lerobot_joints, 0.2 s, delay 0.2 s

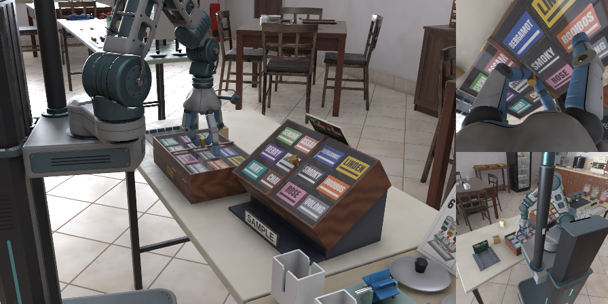R joints 67 -114 22 122 0 37 -148, 341 87 112, -2 -1 -100, -96 -27 2, 11, tips 0 -16 156, 100 0 155, 0 15 156, -100 0 154. Torso joints 584. Base. Camera 173 -1215 594, 17 91 -37, 98 -18 1
{"j1.pos": 66.7, "j2.pos": -114.3, "j3.pos": 22.2, "j4.pos": 122.1, "j5.pos": -0.5, "j6.pos": 37.1, "j7.pos": -147.6, "grip.pos": 7, "thumb_x.pos": 0.0, "thumb_y.pos": -15.9, "thumb_z.pos": 155.8, "index_x.pos": 99.8, "index_y.pos": 0.0, "index_z.pos": 154.7, "middle_x.pos": 0.0, "middle_y.pos": 14.6, "middle_z.pos": 156.1, "ring_x.pos": -100.0, "ring_y.pos": 0.0, "ring_z.pos": 154.1, "t1.pos": 583.7, "forward.pos": 0.0, "left.pos": 0.0, "turn_left.pos": 0.0}

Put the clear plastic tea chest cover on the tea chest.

{"j1.pos": 66.8, "j2.pos": -114.3, "j3.pos": 22.1, "j4.pos": 122.2, "j5.pos": -0.5, "j6.pos": 37.1, "j7.pos": -147.7, "grip.pos": 18, "thumb_x.pos": 0.0, "thumb_y.pos": -23.2, "thumb_z.pos": 156.5, "index_x.pos": 122.5, "index_y.pos": 0.0, "index_z.pos": 139.1, "middle_x.pos": 0.0, "middle_y.pos": 24.4, "middle_z.pos": 156.7, "ring_x.pos": -125.6, "ring_y.pos": 0.0, "ring_z.pos": 135.5, "t1.pos": 583.8, "forward.pos": 0.0, "left.pos": 0.0, "turn_left.pos": 0.0}
